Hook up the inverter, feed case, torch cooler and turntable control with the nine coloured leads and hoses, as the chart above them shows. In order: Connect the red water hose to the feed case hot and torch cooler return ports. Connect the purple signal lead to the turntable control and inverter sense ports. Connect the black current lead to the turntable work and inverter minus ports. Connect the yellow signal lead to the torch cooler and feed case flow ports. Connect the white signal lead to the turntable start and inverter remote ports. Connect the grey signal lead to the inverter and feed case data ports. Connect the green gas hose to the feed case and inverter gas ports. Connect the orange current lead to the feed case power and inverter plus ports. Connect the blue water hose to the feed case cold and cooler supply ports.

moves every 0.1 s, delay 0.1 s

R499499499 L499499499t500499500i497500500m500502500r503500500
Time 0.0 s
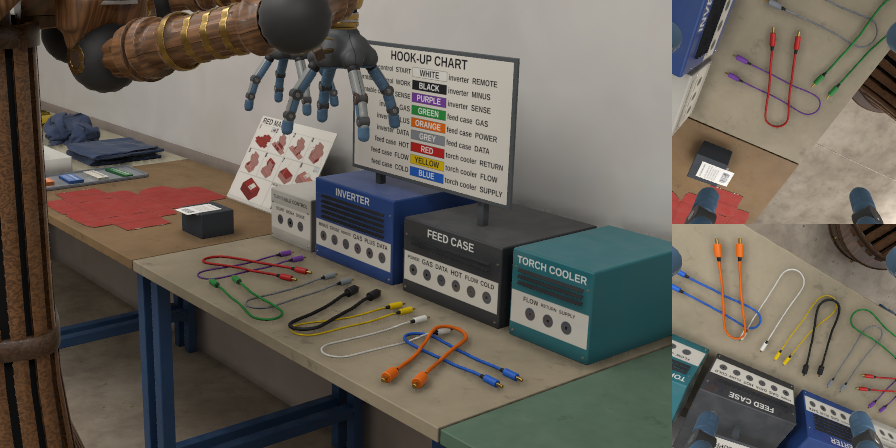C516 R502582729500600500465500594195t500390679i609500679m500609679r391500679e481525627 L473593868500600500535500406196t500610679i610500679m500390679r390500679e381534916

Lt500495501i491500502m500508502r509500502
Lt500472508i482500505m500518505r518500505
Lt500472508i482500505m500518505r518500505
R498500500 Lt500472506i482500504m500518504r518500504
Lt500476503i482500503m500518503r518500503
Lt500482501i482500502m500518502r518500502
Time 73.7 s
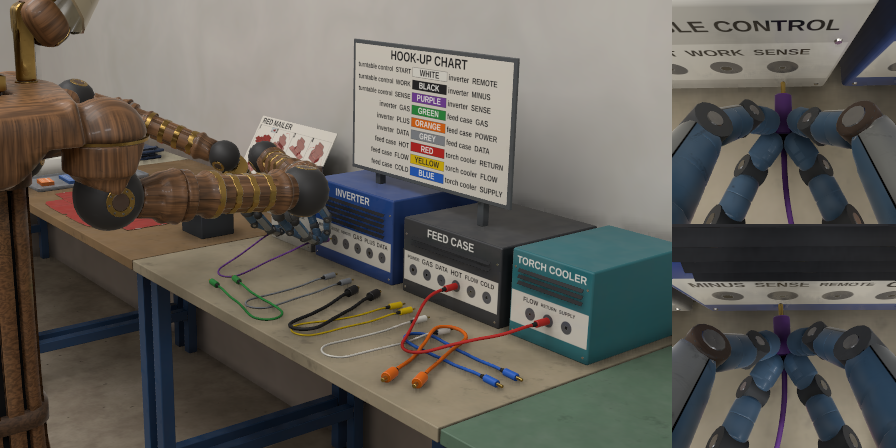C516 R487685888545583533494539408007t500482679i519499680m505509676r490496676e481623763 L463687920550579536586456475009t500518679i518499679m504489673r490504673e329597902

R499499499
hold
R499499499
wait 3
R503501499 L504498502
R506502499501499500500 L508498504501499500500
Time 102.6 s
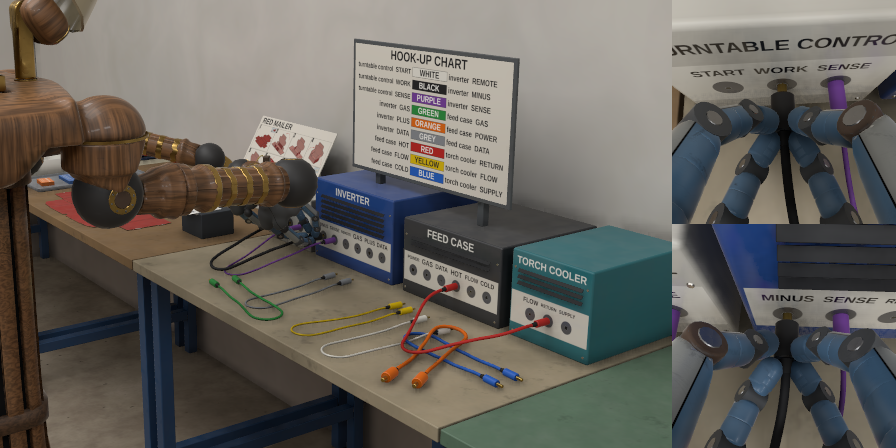C516 R482686900558567546507553415018t500480679i517504678m502518679r487498674e476621770 L458686932558572539581451469013t500519679i518499679m503486679r486504679e315613902

Ri508488502
Ri507489502 L501499500500500501500
R502498501498500503500i502498501r511505493 L504499502497499504500
R504498502495500507500i497506499 L507497504495498507500
R506498502493500508500 L510494506496499506500t500502500i502502500
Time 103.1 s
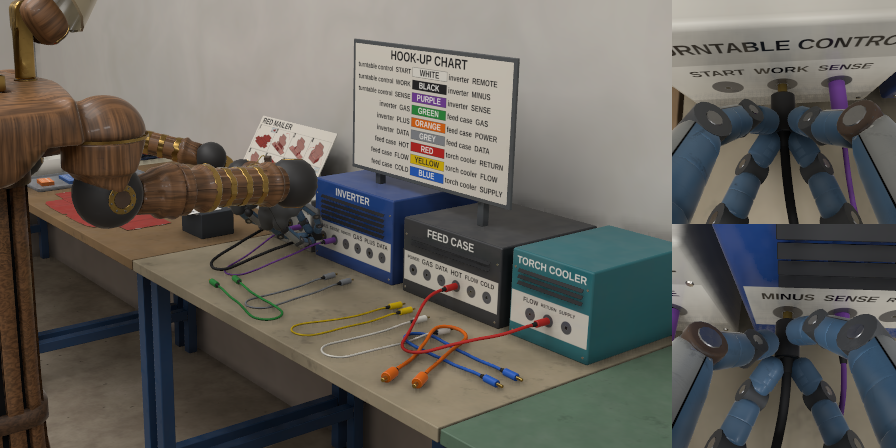C516 R482686901556570545505551414018t500480679i525492680m503518678r488497674e475620771 L458686932555575537583453471013t500518679i518499679m503486679r486504679e319609903

R507498503494500508500 L512493507t500504499i504503500
R509495505 L513492509t500505499i505503501m497512494r512496494
R512494507499500502500i494505499 L513492509t500501499i502500500m499513493r514498493
R514493508i492506498 L510494508t500499500i499499500m499513493r514498493
R516492508i491506498 L508497506
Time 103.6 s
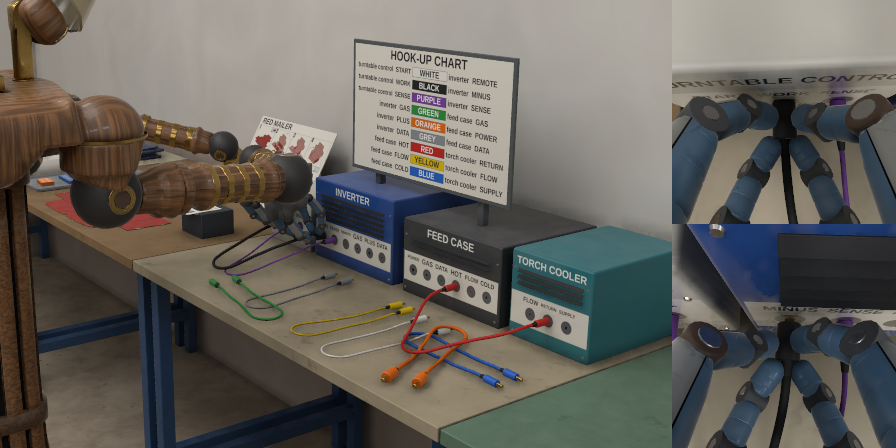C516 R484685903548578539501544410022t500480679i520501679m499522679r486501675e472619774 L461684935551579534586456473023t500522678i522501679m496480681r479498682e324606903

R515494507i493503498 L502501501
R511498504i501498500 L497505497502499498500
R505501499i506495501 L494506496504499495500
R501505494502501497500 L494505495506500492500
R498506493504501494500 L496502496505500494500m496510494r511495494
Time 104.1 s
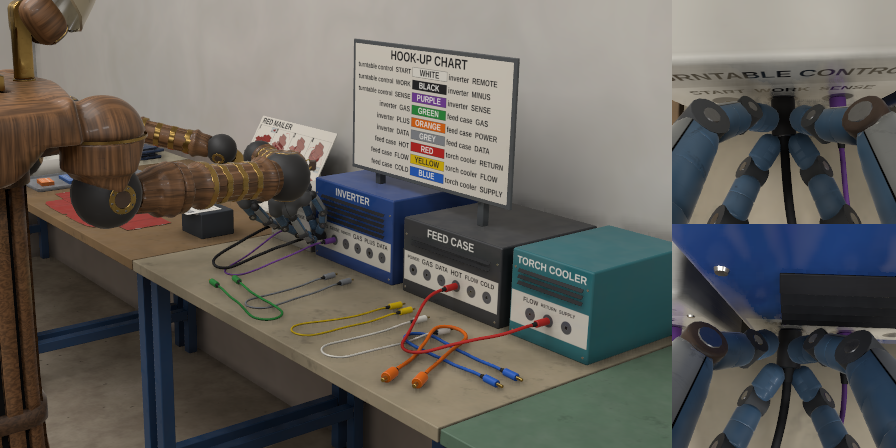C516 R485685903548579539500544410024t500480679i517501678m497524681r484502676e473619773 L460686934554575537584454472017t500521678i520500679m502485679r484503679e319610903

R497504493506500492500m499487494r514503492 L498499497502500497500m494509495r509494495
R498501495504500494500i500501501m496490495r512505493 Lt500499501m493508496r508493496
Ri499502501m495492496r511507494
Ri497503500m494493496
Ri496503499
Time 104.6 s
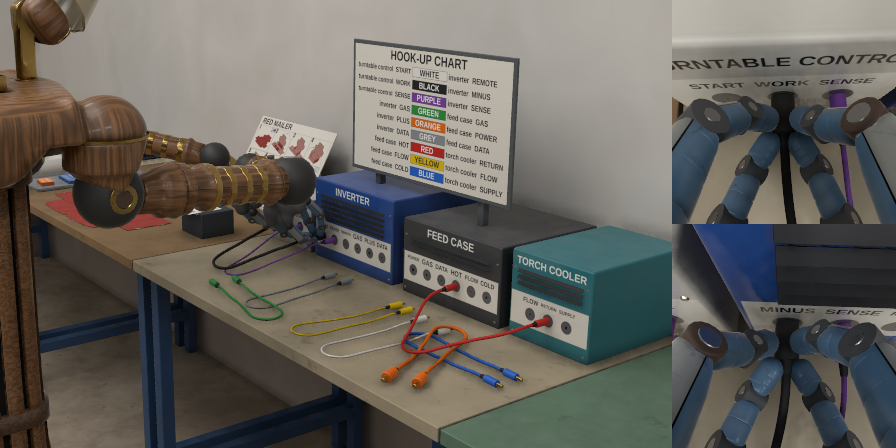C516 R484686902554572543504549413019t500480679i521500680m501519679r487498674e474620772 L460686933557572539582451470015t500520679i520500679m502485679r485504679e317612903

Lt500510499i507500500m500493501r493500501
hold
Lt500510499i507500500m500493501r493500501
L499499498t500514500i507500499m500493500r493499500
Lt500513500i507500499m499495499r496498499
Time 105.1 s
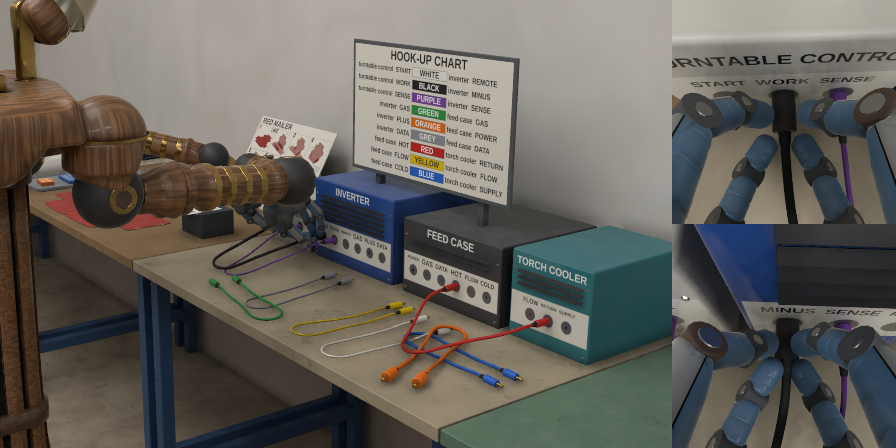C516 R484686902555572543504549413020t500480679i520502680m501520679r488498675e474620772 L459686933557572539582451471032t500530678i527500679m502479680r479504680e317612903

Li508500499m498497499r497497499
Li510500501
Li510500501
Lr500499500
Lt500500501
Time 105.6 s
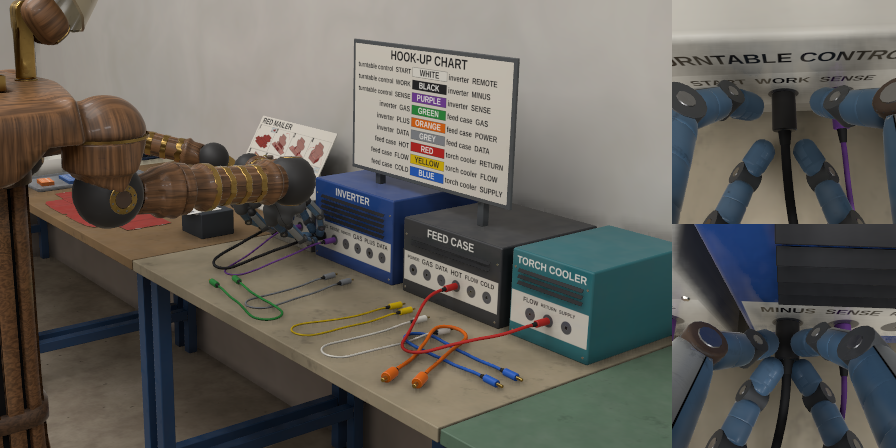C516 R484686902555572543504549413020t500480679i520502680m501520679r488498675e474620772 L459686933557572539582451471047t500542678i539500678m500475679r475501679e317612903

hold
hold
Rt500490498i507500500m500505500r493500500
Rm500507500
Rt500489499i507500500m500508500r493500500
Rt500484502i507500500m500504501r493500500
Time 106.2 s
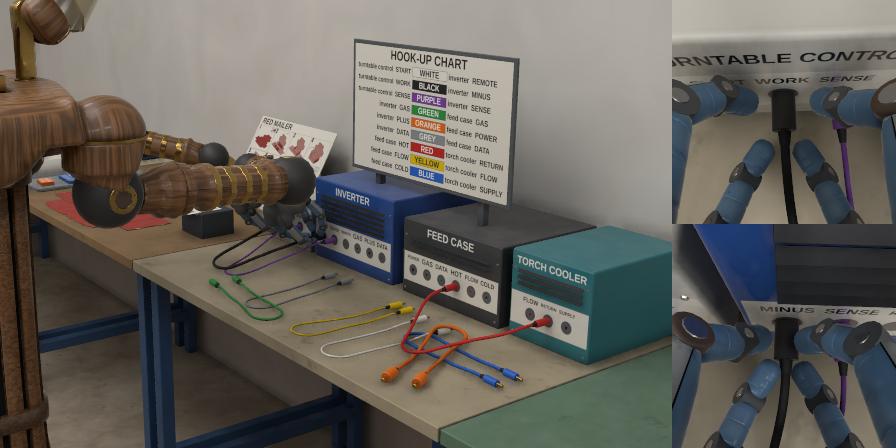C516 R484686902555572543504549413035t500471677i526502680m501525679r482498674e474620772 L459686933557572539582451471047t500542679i542500678m500475679r475500679e317612903

Rt500487502i507499500m500500501r492501501
Ri507499499m499498500r493501503
Ri507499499r496501503
Ri508499499r500501502
Ri509499500r501501502
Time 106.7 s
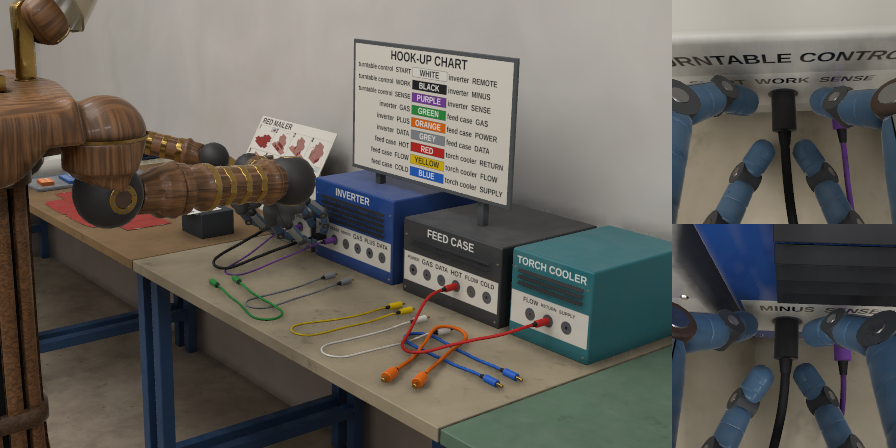C516 R484686902555572543504549413047t500458679i535501679m500525679r474499677e474620772 L459686933557572539582451471047t500542679i542500678m500475679r475500679e317612903

hold
hold
R499490495 L499491496
R499482490501500500500 L499483492
R501476480501501501500 L500477483
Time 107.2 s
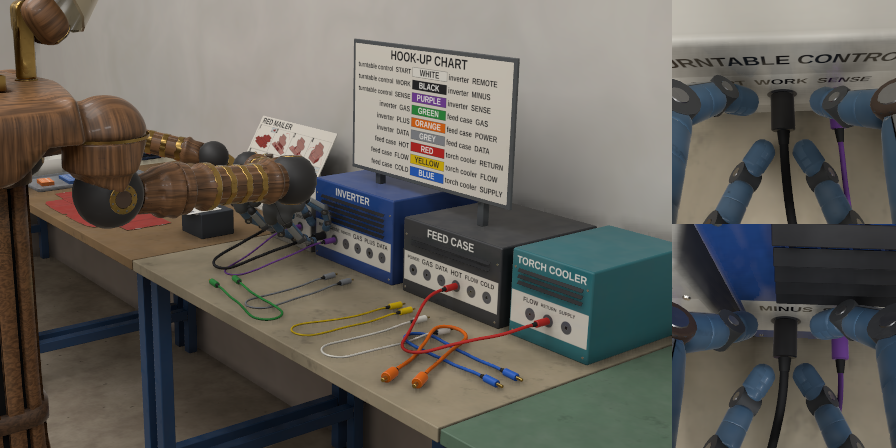C516 R484683900555572543504549413047t500458679i542500679m500525679r475500679e476618770 L459683932557572539582451470047t500542679i542500678m500475679r475500679e316610903

R503475470 L502476475500500501500
R507477460 L505477465e511483500
R511481454 L507480458
R512486451499501501500 L509484454500499501500
R512487450 L510487454
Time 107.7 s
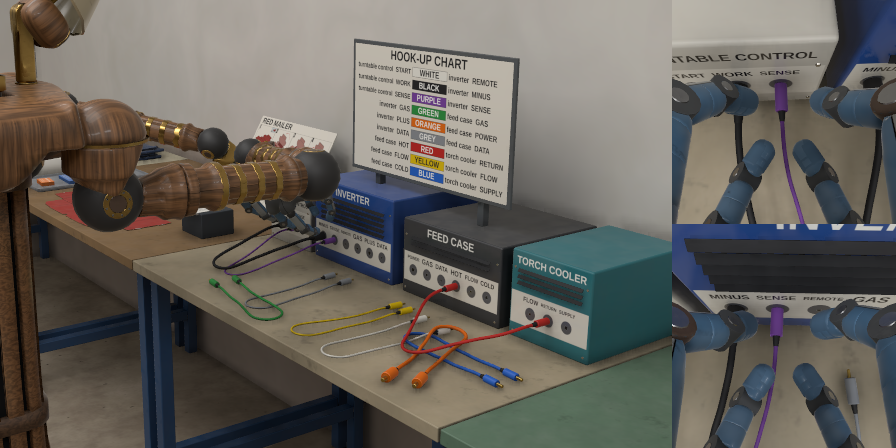C516 R487672879554572543503550413047t500458679i542500679m500525679r475500679e490612752 L462672913556572540582452471047t500542679i542500678m500475679r475500679e321603903

R512491450 L511490453499499501500
R513493450498501501500 L511491453
R514494449 L511493453e531496498
R514495449 L511494453e533496497
R514496449 L511495452500499501500e536498496
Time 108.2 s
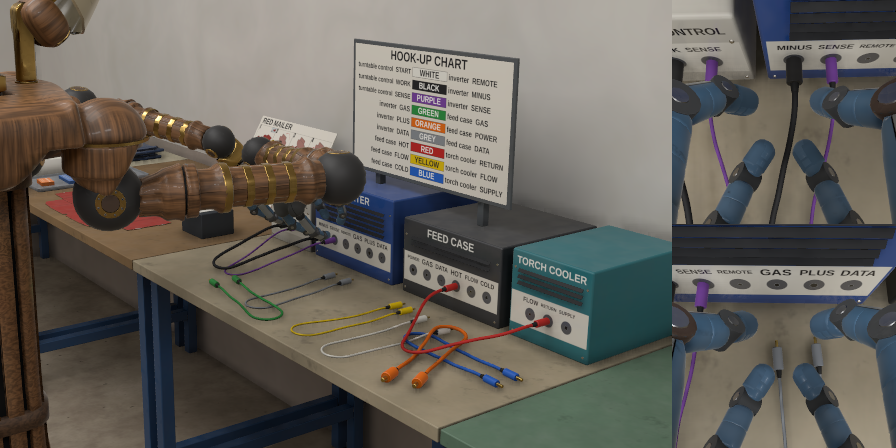C516 R494668852554573542502549413047t500458679i542500679m500525679r475500679e501609728 L468668888556573540583452472047t500542679i542500678m500475679r475500679e334601902

R514497449499501501500 L512496452e537499495
R515497449 L512496452
R515497449499501501500 L512497454499499501500
R513498452 L511498455
R512499458499501501500 L510499460
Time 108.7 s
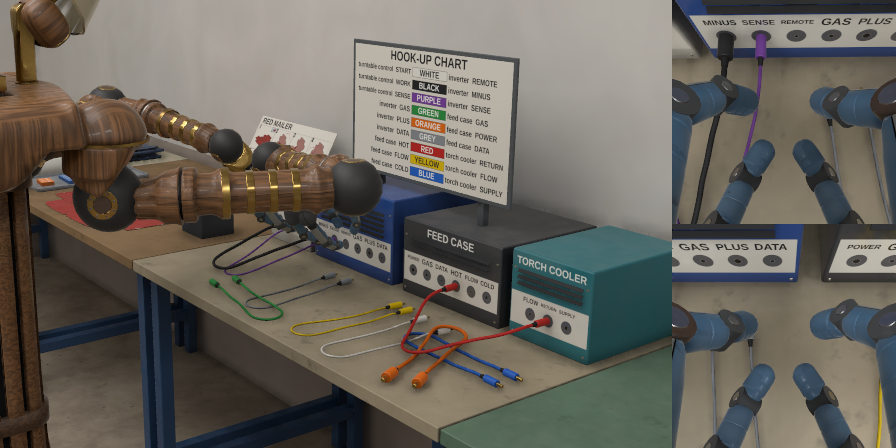C516 R502667825554573541501549413047t500458679i542500679m500525679r475500679e506607701 L474667863554574540584453474047t500542679i542500678m500475679r475500679e354601898

R507500474 L506499476
R502500491
hold
hold
hold
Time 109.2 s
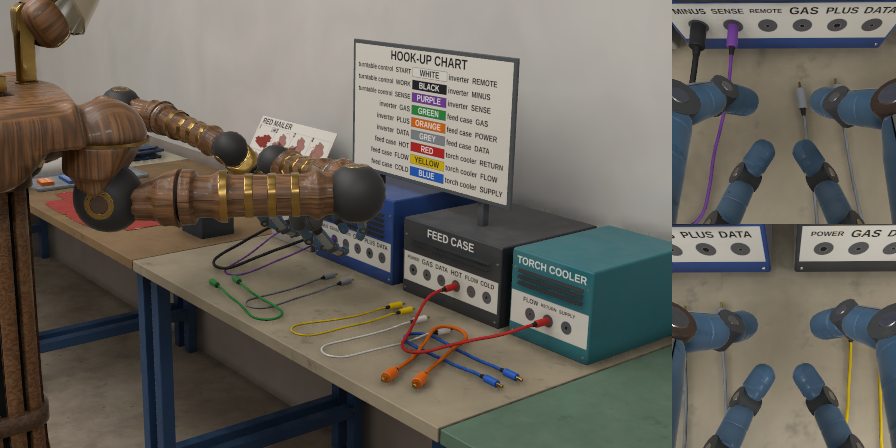C516 R504667818553574541500548412047t500458679i542500679m500525679r475500679e507607694 L476667857554574540584453474047t500542679i542500678m500475679r475500679e360601896

hold
B503500500
L499499499 B511501500
B521501500
R501501501499500500500 B527501499
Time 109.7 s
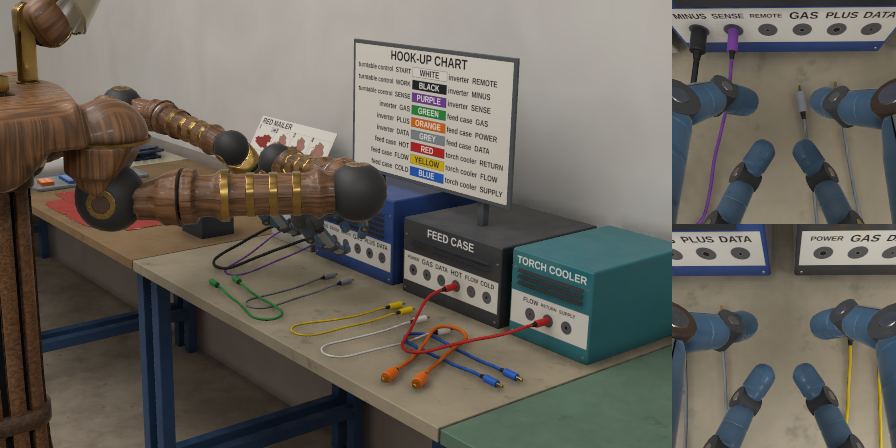C516 R507666821554574541500548412047t500458679i542500679m500525679r475500679e510607697 L479666859554574540584453474047t500542679i542500678m500475679r475500679e363601899

R501501501 B526502499
B518502500
hold
hold
hold
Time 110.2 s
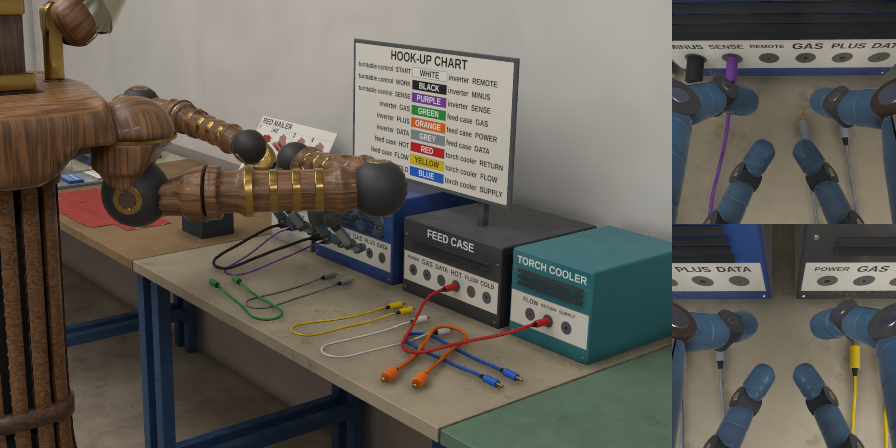C516 R513667826554574540500547412047t500458679i542500679m500525679r475500679e516607702 L485666865554574540584453474047t500542679i542500678m500475679r475500679e369600904

hold
hold
hold
hold
hold
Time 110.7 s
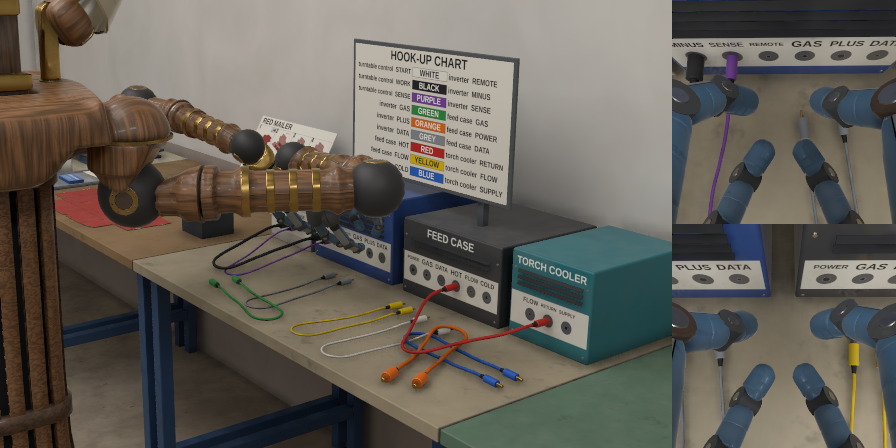C516 R513667826554575540499547412047t500458679i542500679m500525679r475500679e516607702 L485667864554574540584453474047t500542679i542500678m500475679r475500679e369601904

hold
hold
R502501494 L503500494
R505502488499500501500 L507500487499500501500
R508503482 L510500479
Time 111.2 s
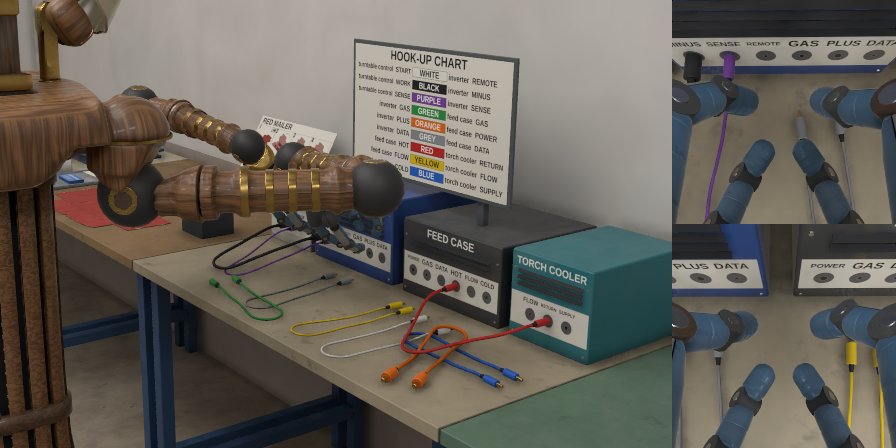C516 R514667824553575539499547412047t500458679i542500679m500525679r475500679e516607700 L486667862553575539585453474047t500542679i542500678m500475679r475500679e372601903

R510505478499500502500 L513500474499500501500
R513507472498500502500 L518500467499500502500
R516509468498500503500 L521500462498500503500
R517511465498499503500 L522501458498501503500
R517512463498499503500 L522501458498501502500
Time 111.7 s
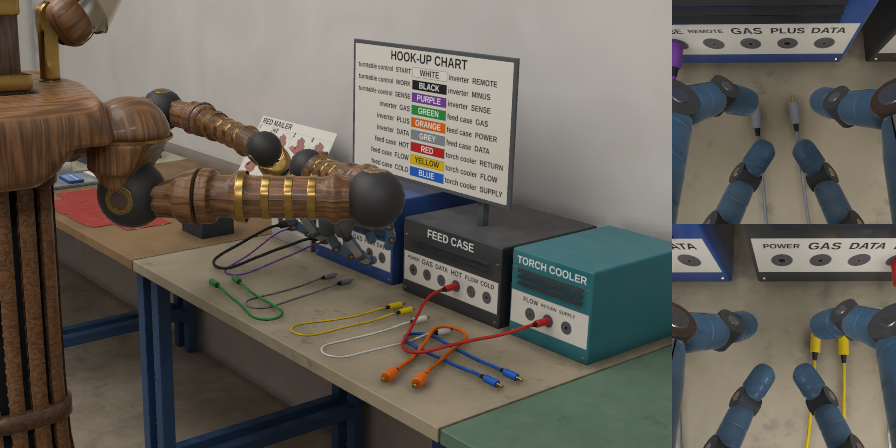C516 R522672808550578537498544410047t500458679i542500679m500525679r475500679e514609682 L496668843550578537586456475047t500542679i542500678m500475679r475500679e391602894

R517513464498500503500 L522501459498501502500
R516516467498500503500 L521501460498500503500
R512518475498499502500 L519501464498500502500
R508519482498500501500 L515501471499501501500
R503511491 L507500485499501500500
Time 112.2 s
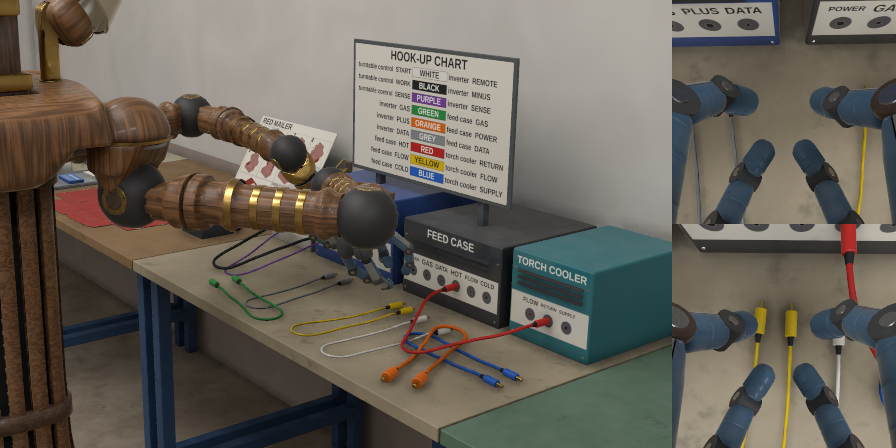C516 R530682792546582535497541409047t500458679i542500679m500525679r475500679e510612665 L508669823547582534588460476047t500542679i542500678m500475679r475500679e409603880

R499503498 L501499495499500500500
hold
hold
hold
hold
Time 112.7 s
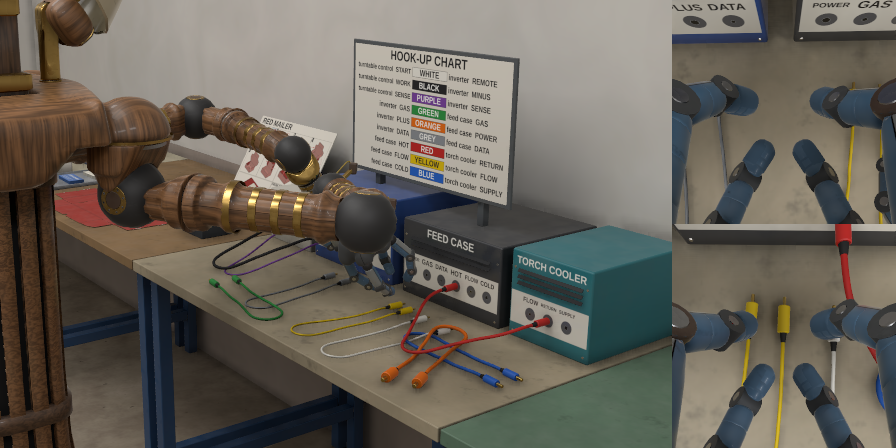C516 R530683792546582534496541409047t500458679i542500679m500525679r475500679e510613665 L508669822547582533588460476047t500542679i542500678m500475679r475500679e410604879

L498499501
R499499501
hold
hold
hold
R508510508500501500500
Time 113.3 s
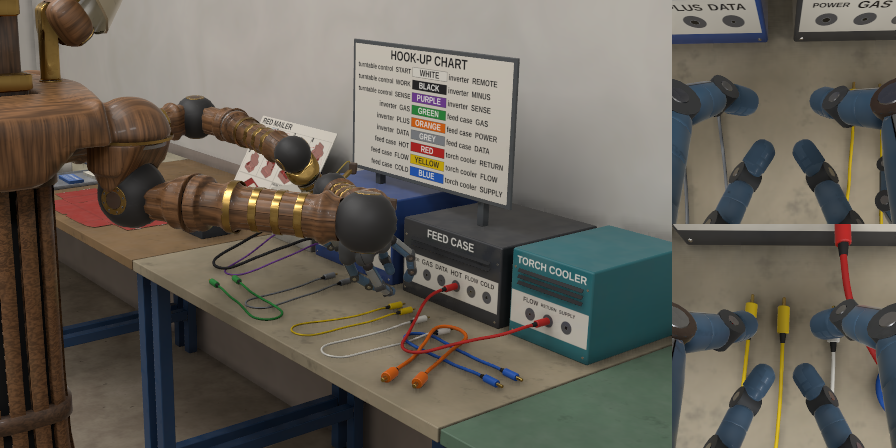C516 R530683792546582534496541409047t500458679i542500679m500525679r475500679e510613665 L508669822547582533588460476047t500542679i542500678m500475679r475500679e410604879

R517523516500502501500
R515532515500502501500e504520519 L499500501
R509533510500502500500e502521514
R503527504e501518509
R499521501
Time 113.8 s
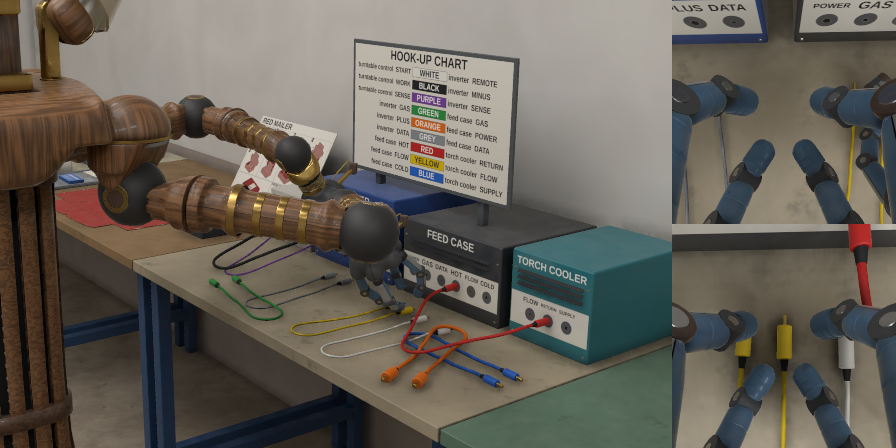C516 R537697797546583532493540409047t500458679i542500679m500525679r475500679e511622672 L508669822547582533588460476047t500542679i542500678m500475679r475500679e410604879

R499510500
Rm497505502r496502503
Rm494510504r492505504
Rm491514505r490507505
Rt500512500i493500501m493493499r507506499
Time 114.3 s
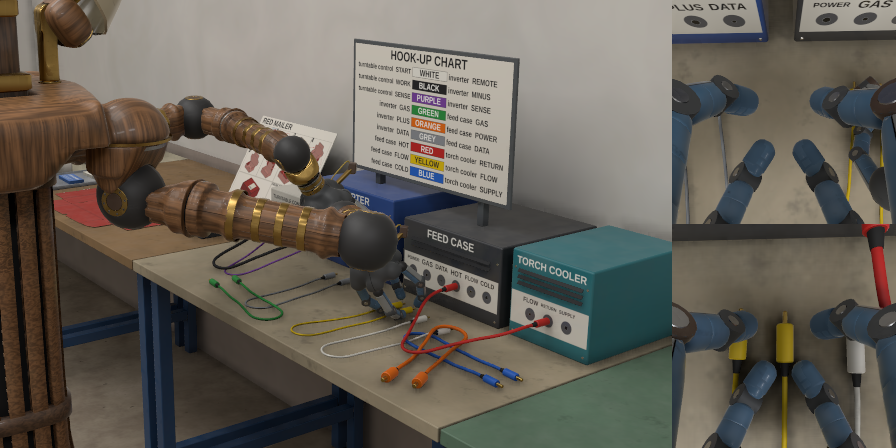C516 R537700797546582533493540409044t500458679i542500679m503521677r479498677e511623672 L508669822547582533588460476047t500542679i542500678m500475679r475500679e410604879

Rt500511502m496488496r511503496
Rt500511501i493500501
Rt500512499i493500501m498497499r502502500
Ri493500501m496502502r499504502
Ri491500500m496503502
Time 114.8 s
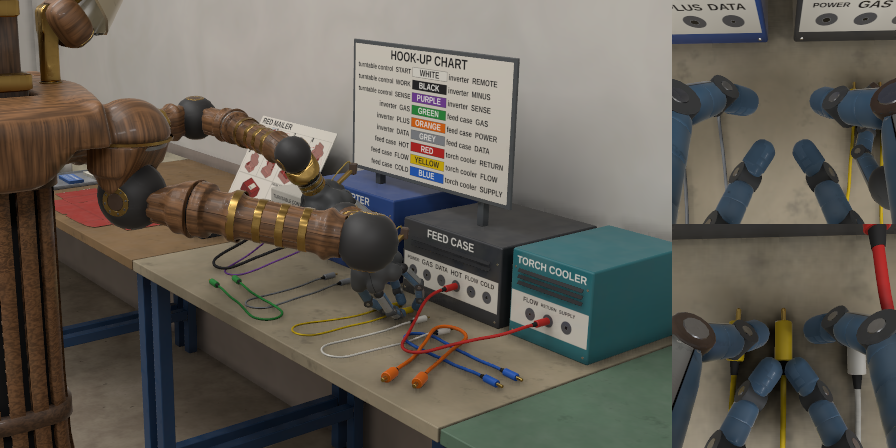C516 R537701797546582533493540409020t500474680i534500681m502513675r486498675e511624672 L508669822547582533588460476047t500542679i542500678m500475679r475500679e410604879

Ri489500498m497502502r498503502
hold
hold
Ri498500499m497499500r501503500
Rm496497499r503503499
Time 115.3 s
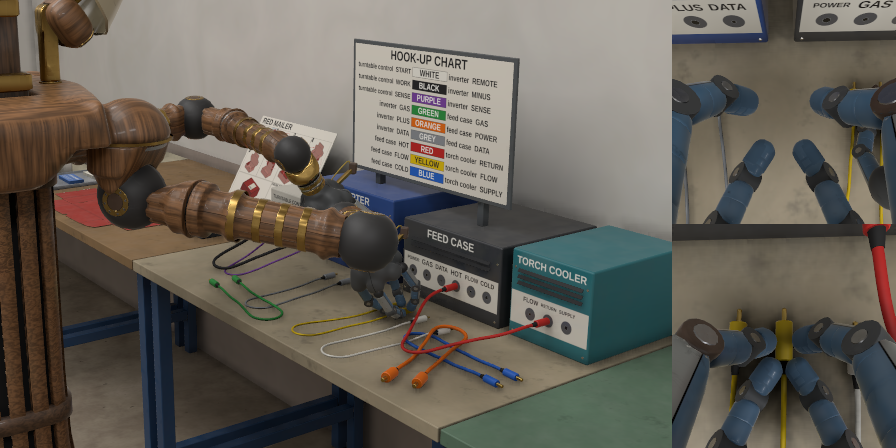C516 R537701797546582533493540409016t500478679i522500679m502514676r486498676e511624672 L508669822547582533588460476047t500542679i542500678m500475679r475500679e410604879

Rm496495499r505504499
Rm495494498r506504498
Rt500505500i495500500m498490496r510502496
Rm497485490r515503490
Rm496486491r514504491
Ri498500500m495488492r512505492
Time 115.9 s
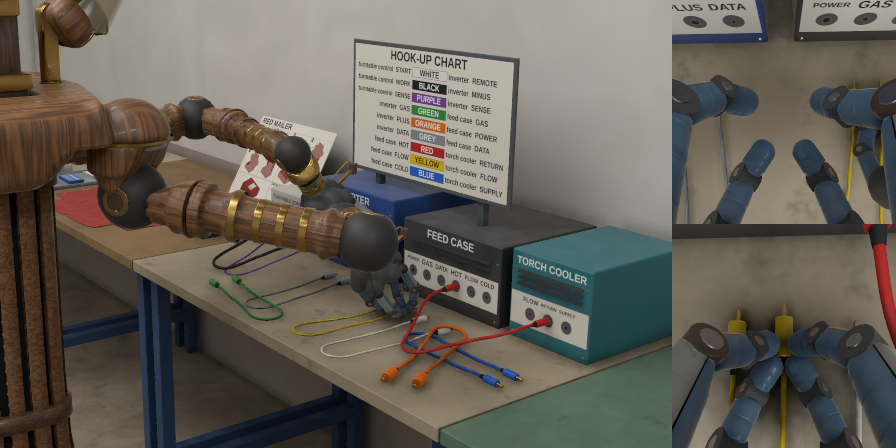C516 R537701797546582533493540409008t500482679i519499679m505510675r490495675e511624672 L508669822547582533588460476047t500542679i542500678m500475679r475500679e410604879

Rm494490494r510506494
Ri497501499 L498499500
R498499500i496502499
hold
hold
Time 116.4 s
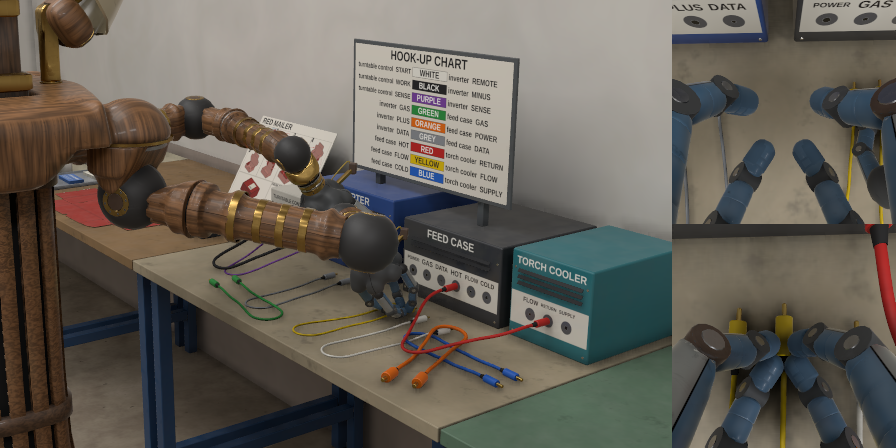C516 R537701797546582533493540409008t500482679i518500680m504510675r490496675e511624672 L508669822547582533588460476047t500542679i542500678m500475679r475500679e410604879

hold
R498493499
R498485498 L499500499
R498479495500500499500i499500499 L503501494500501500500
R499475491 L507503488500502500500
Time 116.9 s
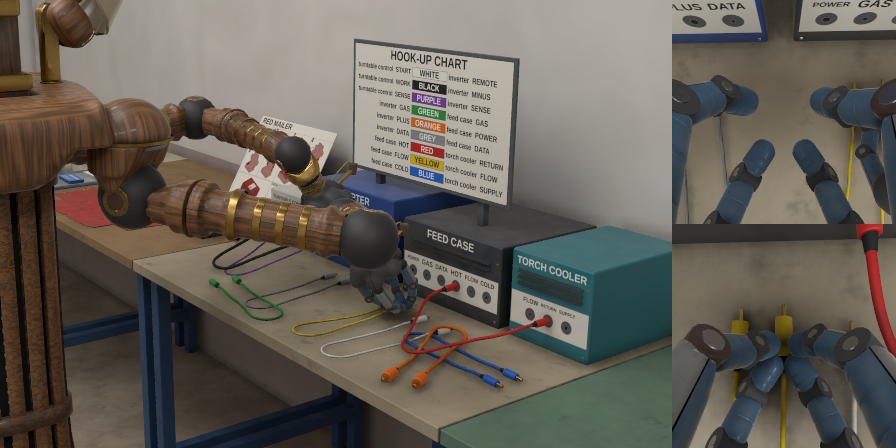C516 R536696796547582533493540409008t500482679i518500680m504510675r490496675e511621671 L509669821547582533588460476047t500542679i542500678m500475679r475500679e411604879

R502471483501500499500 L512505482500503500500
R504470474502500498500 L516508477500504499500
R507473467502500497500 L521513470500504499500
R508479463502500497500 L523518468500505500500
R508485465502500498500 L519522473500504500500
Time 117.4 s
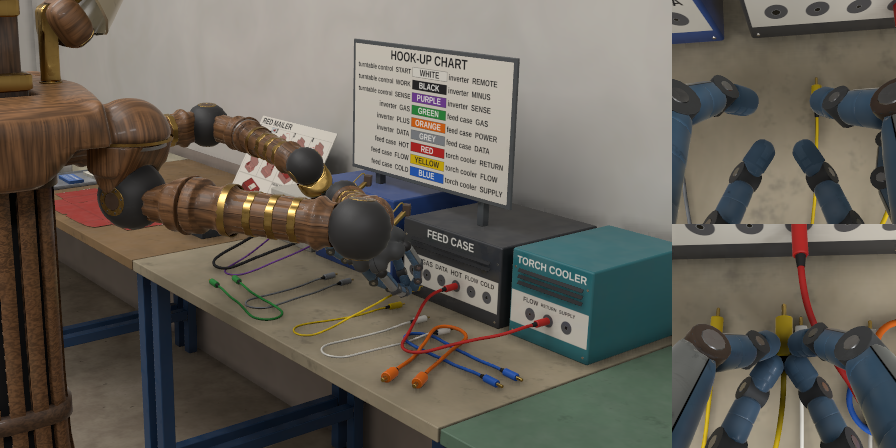C516 R539682781550579535495544410008t500482679i518500679m505510675r490496675e505613653 L519676807548582530586460469047t500542679i542500678m500475679r475500679e421608868

R507490471501500498500e485493470 L512523481500503499500e509509489
R503495484e492494485 L505515491e505509493
hold
hold
L499499501
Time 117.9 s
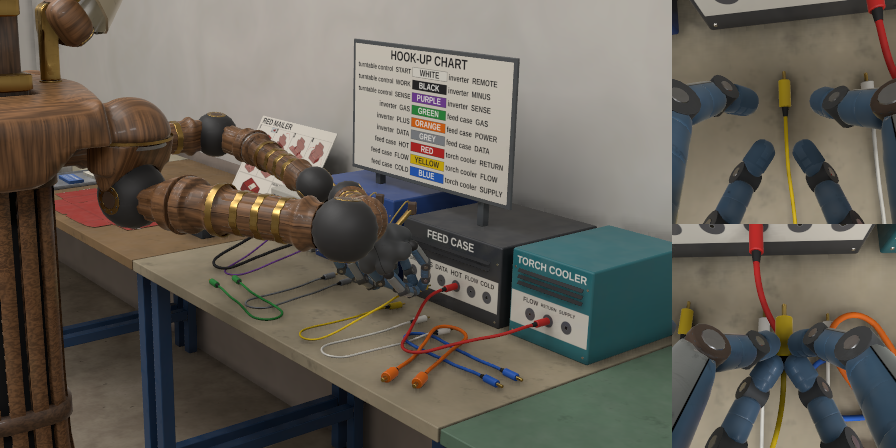C516 R541680774551578536496545411008t500482679i518500679m505510675r490496675e501611645 L523683802550582529585460467047t500542679i542500678m500475679r475500679e424612863

hold
L500500500
L507507504
L514515508500498500500
L518522510
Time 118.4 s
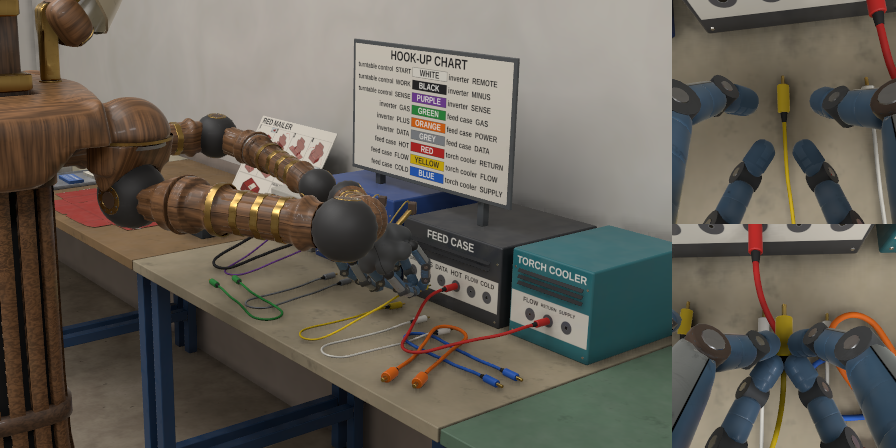C516 R542680773552578536496544411008t500482679i518500679m505510675r490496675e501611645 L526686804549582529586460468047t500542679i542500678m500475679r475500679e425614862

L517526509500498499500
L509526506
L501522502
L498517500
L498513500
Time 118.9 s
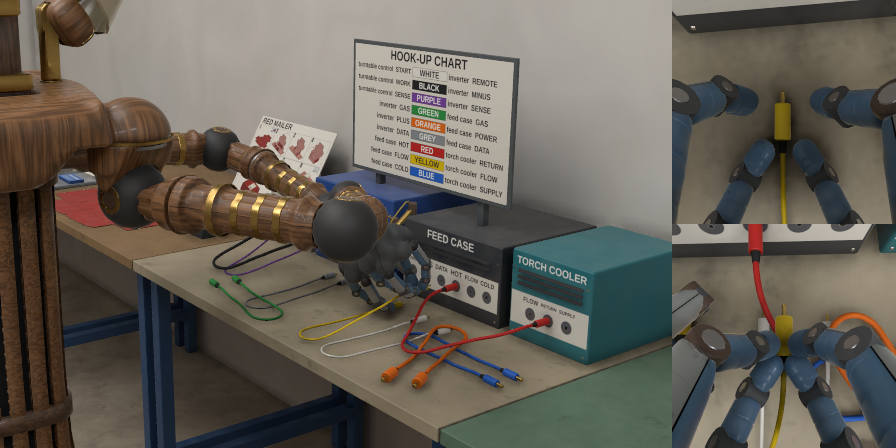C516 R542680773551578536496544411008t500482679i518500679m505510675r490496675e501611645 L531699806549582530586460470047t500542679i542500678m501476678r476501678e426621859

L499508500
Lm496496503r495498503
Lm493494504r490495504
Lm490492504r487493505
Lt500488500i493500501m492507499r507495499
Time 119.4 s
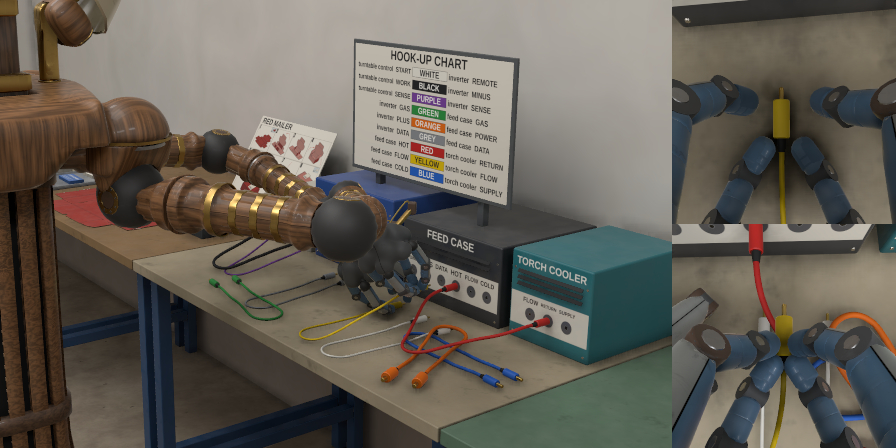C516 R541680773552578536496544411008t500482679i518500679m505510675r490496675e501611645 L531700806549582530586459470044t500542679i542500678m502478678r478502677e426622859

Lt500489502m495514493r512497496
Lt500488501i493500501r511497496
Lt500489499i493500501m498505497r502498500
Lt500491498i493500500m495503498r497496502
Li492500500m496504498r496496503
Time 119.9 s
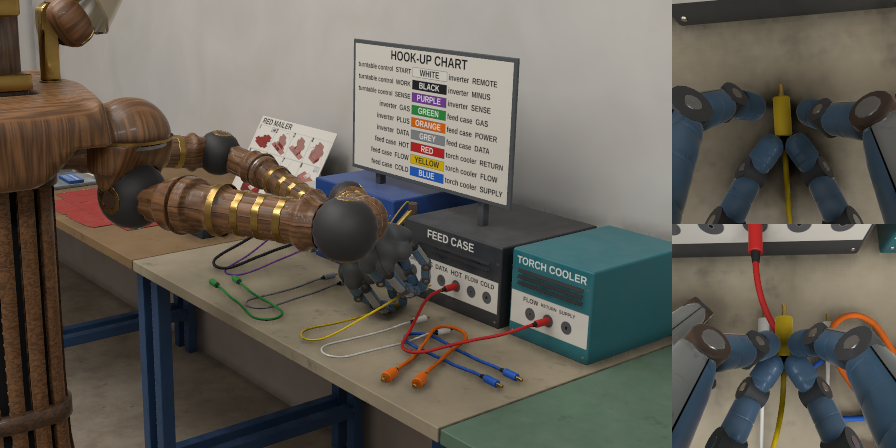C516 R542680773551578536496544411008t500482679i518500679m505510675r490496675e501611645 L531701806549582530586459470019t500524679i532500680m501486674r486502675e426622859

Li490500499r495497503
Lr495497503
Lm498505497r494498503
hold
Lr493499504
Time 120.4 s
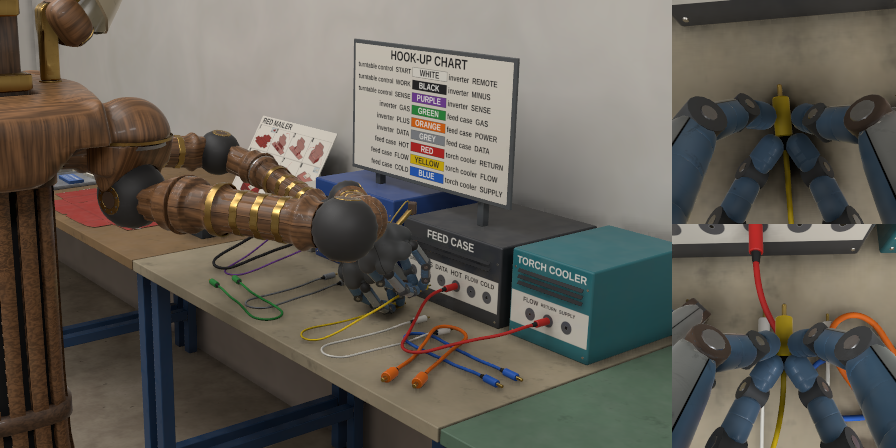C516 R542680773551578536496544411008t500482679i518500679m505510675r490496675e501611645 L531701806549582530586459470016t500522679i523500679m501487674r486503676e426622859

Lm499504498r492499504
Lr492499504
Lm500503499r491500504
Lm500502499
Lm501501500r491500505
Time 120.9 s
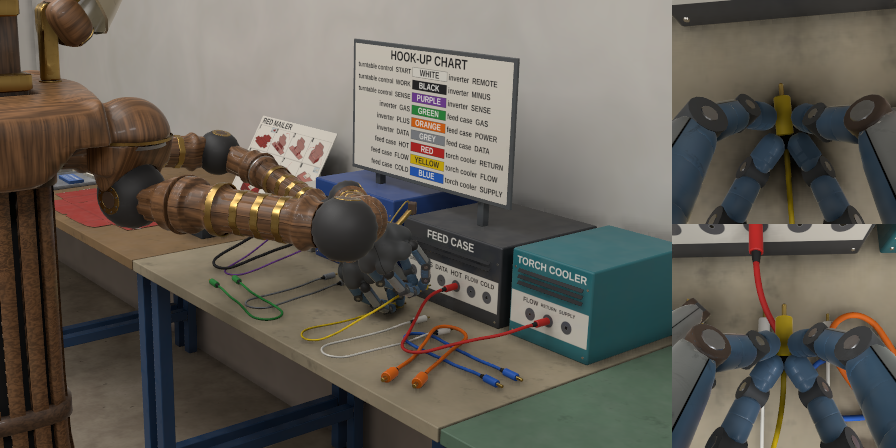C516 R542680773551578536496544411008t500482679i518500679m505510675r490496675e501611645 L531701806549582530586459470015t500522679i522500679m501488674r485504676e426622859

Lt500495500i495500500m496507499r507495499
Lm497514491r515495491
Lr514495491
Lm496511491r511494492
Lm494508494r508493494
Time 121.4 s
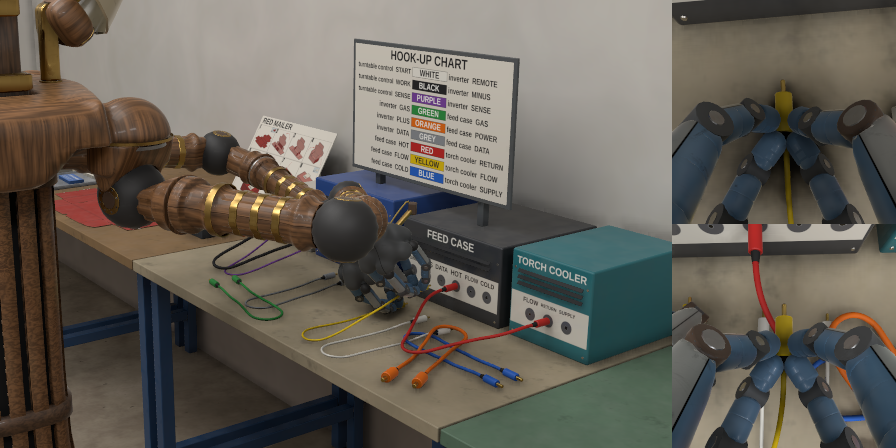C516 R542680773551578536496544411008t500482679i518500679m505510675r490496675e501611645 L532701806549582530586459470007t500518679i518501680m503492672r489505674e426622859

Lt500497500i497499499
Lt500497499i497498498r508493495
R499499500 Lt500496499i496498497
Lt500496498
hold
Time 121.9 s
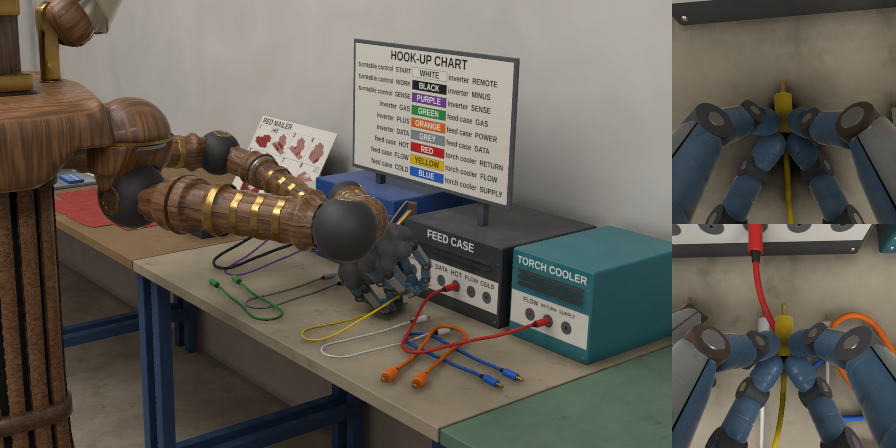C516 R542680773551578536496544411008t500482679i518500679m505510675r490496675e501611645 L531701806549582530586459470007t500517679i517499678m503491672r488504675e426622859

Lt500501499i500501501
hold
hold
R500493499501500499500 L498490500i500501500
R501487498 L497481499t500499499i499502499
R502481496501500499500 L496470498500499499500t500497499
